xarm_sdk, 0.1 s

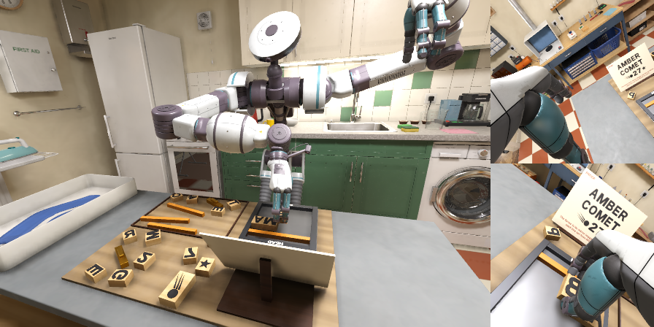R 637 125 896, 3 1 -100, 100 8 3, 40, tips 21 28 153, 29 88 154, 5 88 154. L 535 452 1346, 0 0 -100, -100 0 0, 119, tips 21 14 152, 30 -130 154, 6 -130 154. Base. Camera 1287 230 1288, -90 -31 -32, -31 95 -5
right.set_servo_cartesian([637.1, 125.0, 895.6, 178.5, -0.4, 94.8])
right.set_gripper_position(283)
right.move_thumb(21.1, 27.8, 153.1)
right.move_index(29.4, 87.7, 154.3)
right.move_middle(5.3, 88.1, 154.0)
left.set_servo_cartesian([535.0, 451.5, 1346.2, 179.8, 0.1, -90.0])
left.set_gripper_position(850)
left.move_thumb(21.4, 13.5, 151.9)
left.move_index(29.9, -129.6, 153.6)
left.move_middle(5.7, -130.1, 154.5)
base.move(0.0, 0.0, 0.0)

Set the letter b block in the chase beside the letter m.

right.set_servo_cartesian([635.3, 130.2, 888.6, 178.1, 0.2, 90.8])
right.set_gripper_position(177)
right.move_thumb(22.3, 45.4, 149.3)
right.move_index(29.2, 76.1, 151.6)
right.move_middle(5.6, 81.6, 152.3)
left.set_servo_cartesian([534.8, 450.4, 1346.4, 179.8, 0.1, -90.0])
